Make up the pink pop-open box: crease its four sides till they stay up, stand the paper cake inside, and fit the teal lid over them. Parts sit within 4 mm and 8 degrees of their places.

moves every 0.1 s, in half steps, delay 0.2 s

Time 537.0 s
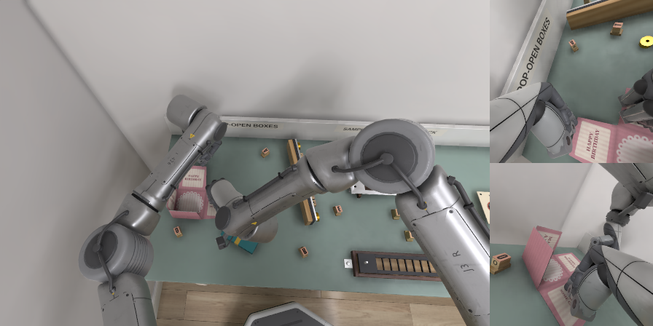C563 R475692318470594518450469581000t522547587i519548633m506547580r489544571e554584297 L466687347465587465439450438000t522453587i518447635m507453580r489456572e439633268

R502504500i499506502 L498488504
R502500500i499507502 L498522538
Ri499507502 L494552548i500501500
Ri499507502 L486562539i500502500
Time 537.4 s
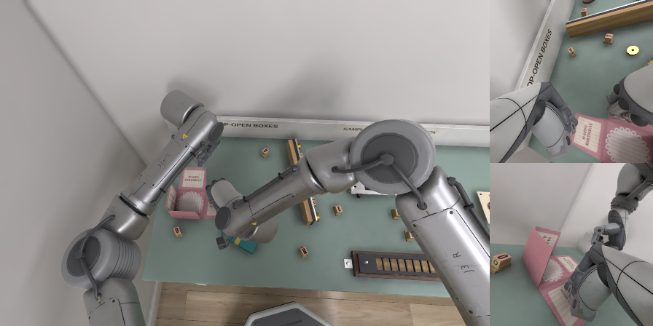C563 R475692318470594518450468581000t522547587i519549634m506547580r489544571e555584297 L465680344465587465439450438000t522453587i518448635m507453580r489456572e436630267

L487544519i500501500
Li500499500
Ri499503501 L500500498
Ri499502500 Li500499500
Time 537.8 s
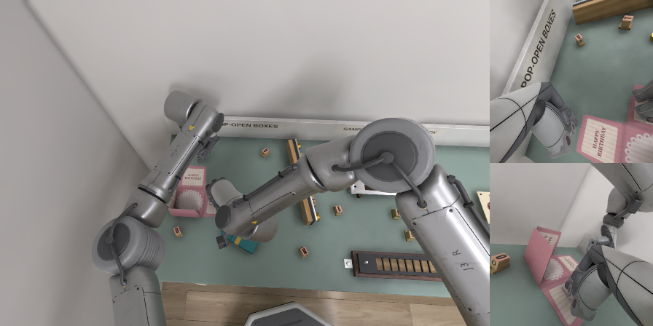C563 R475692319470594518450469581000t523548587i518554635m506547580r489544571e555584297 L463691353465586464439450439000t522453587i519449634m507453580r489456572e446632272

Ri499500500 L502500498i500498501
Ri499502500 Li500498501
Ri499501500
Ri500498499
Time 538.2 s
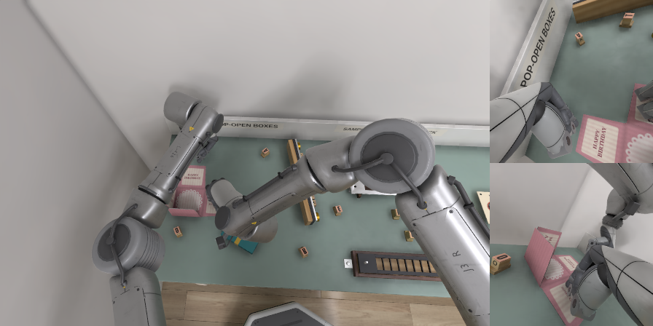C563 R475692318470594518450469581000t523548587i518557636m506547580r489544571e554584297 L463691353465587465439450438000t522453587i519451634m507453580r489456572e446633271

Ri500499499 L502500496
hold
hold
hold
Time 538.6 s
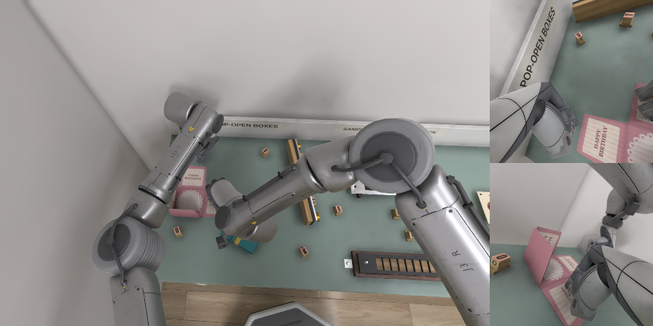C563 R475692318470594518450469581000t523548587i519552635m506547580r489544571e554584297 L463691353465587465439450438000t522453587i519449634m507453580r489456572e446633271

R502504498500496500500 L512496493500496500500
R502506498500494500500 L521494487500494500500
Ri499502501 L517500489
Ri499503501 L508506494
R502508498i499503501 L502510496
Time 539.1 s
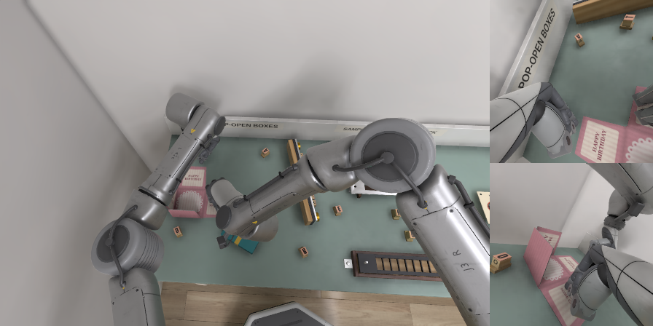C563 R475692318469594517449468580000t523548587i519551634m506547580r489544571e555584297 L465691352466587464441450437000t522453587i519449634m507453580r489456572e445634271

R502508500i499502500 L500508494
L501504490i499498500
Ri500501500 L501500486i499497501
L499494488i499497501
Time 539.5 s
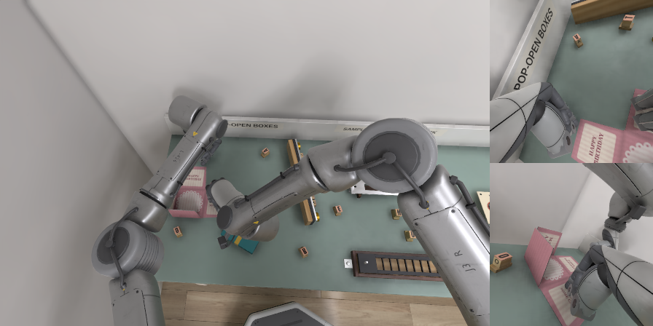C563 R475692318469594517448468579000t523548587i518553635m506547580r489544571e555584297 L466692351466587464441450437000t522453587i519451634m507453580r489456572e444635270

Ri499501501 L501492490i499497501
Ri499500500 L502500498
Ri500499500 L502508504i500501500
L502508500i500499500
